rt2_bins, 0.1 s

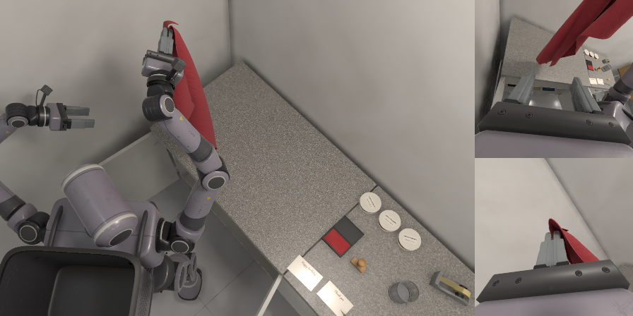R 464 -235 1707, 100 3 8, 6 -89 -45, 3. L 399 88 1357, 30 -79 -53, -77 -53 35, 66. Camera -214 -472 2509, 39 4 -92, 6 -100 -1

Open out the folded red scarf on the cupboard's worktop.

0 128 128 128 128 128 128 255 128 128 128 128 128 128 77
